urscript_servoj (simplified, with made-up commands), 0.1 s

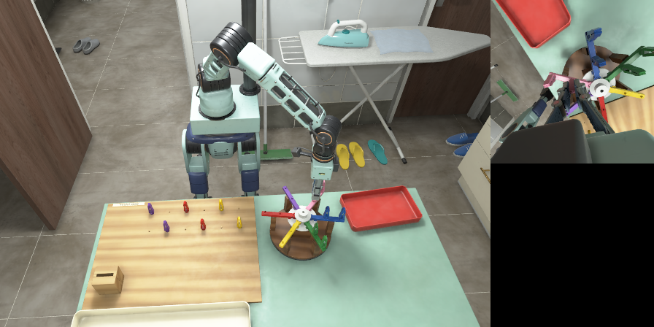R joints -12 40 39 98 -30 53 -17, 425 331 158, 1 1 -100, 99 -17 1, 11. Torso joints 452. Base. Camera 1163 82 1131, -67 1 -74, 4 100 -2
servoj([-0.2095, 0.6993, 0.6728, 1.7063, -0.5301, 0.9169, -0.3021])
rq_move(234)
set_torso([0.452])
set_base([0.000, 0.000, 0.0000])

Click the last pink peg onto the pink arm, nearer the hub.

servoj([-0.2048, 0.6884, 0.6785, 1.7038, -0.5207, 0.9317, -0.3088])
rq_move(254)
